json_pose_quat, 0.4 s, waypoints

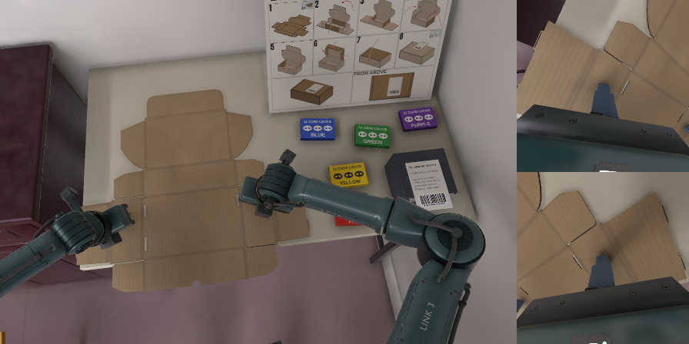R 499 -225 796, 18 12 -98, -48 -86 -19, 0. L 551 85 798, 32 -20 -93, 10 -97 24, 0. Base. Camera 210 -143 1709, 37 -10 -92, -30 -96 -1
{"right": {"position": [0.499, -0.225, 0.796], "rotation": [0.082, -0.961, 0.256, -0.072], "gripper": 0.000}, "left": {"position": [0.551, 0.085, 0.798], "rotation": [0.111, 0.979, 0.066, 0.156], "gripper": 0.000}, "base": [0.000, 0.000, 0.000]}

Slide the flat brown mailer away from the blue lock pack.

{"right": {"position": [0.453, -0.205, 0.790], "rotation": [0.079, -0.961, 0.256, -0.065]}, "left": {"position": [0.504, 0.106, 0.792], "rotation": [0.108, 0.981, 0.067, 0.148]}}
